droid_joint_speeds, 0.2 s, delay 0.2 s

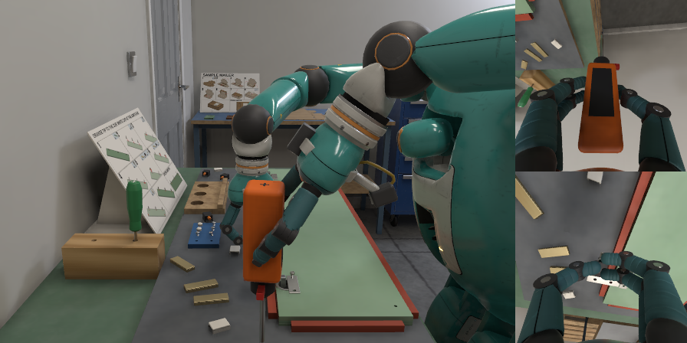R joints 99 17 -82 66 -89 81 52, 493 71 90, 0 0 -100, -96 -29 0, 0, tips 0 -9 130, 12 8 131, -12 6 130. L joints 100 108 -89 118 -90 52 118, 478 404 251, 54 -7 -84, 13 99 0, 35, tips 0 27 145, 12 -26 146, -12 -26 146. Torso joints 473. Base. Camera 498 859 461, -2 -96 -27, -100 2 1

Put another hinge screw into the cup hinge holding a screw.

[0.07, -0.43, -0.01, -0.08, -0.02, -0.02, 0.21, 1.00, 0.000, 0.000, 0.000, 0.000, 0.000, 0.000, 0.000, 0.000, 0.000, 0.00, 0.00, 0.00, 0.00, 0.00, 0.00, 0.00, 0.84, 0.000, 0.000, 0.000, 0.000, 0.000, 0.000, 0.000, 0.000, 0.000, 0.000, 0.000, 0.000, 0.00]
